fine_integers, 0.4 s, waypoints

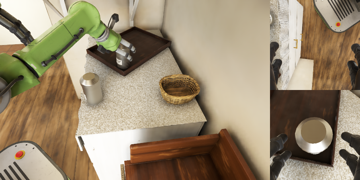R 655 -130 695, 63 8 -77, 11 -99 0, 97, tips 18 -57 146, 18 56 147, -18 56 147, -18 -56 146. L 318 19 824, 0 -4 -100, -78 63 -3, 126, tips 18 74 147, 18 -74 147, -18 -74 147, -18 74 147. Camera 206 -550 1076, 56 43 -71, 61 -80 0
65535,-13027,69524,-29134,-1664,-10466,9729,1821,-5745,14635,1842,5584,14668,-1842,5608,14654,-1842,-5611,14623,31831,1877,82410,13415,-28228,565,12610,1842,7401,14657,1842,-7409,14653,-1842,-7409,14653,-1842,7409,14653

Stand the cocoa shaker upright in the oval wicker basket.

57132,-14111,71619,-29519,-1569,-9605,10044,1803,-5884,14626,1842,5800,14650,-1842,5841,14635,-1842,-5852,14601,31789,1861,82421,13423,-28242,575,12610,1842,7402,14656,1842,-7410,14652,-1842,-7410,14652,-1842,7410,14652
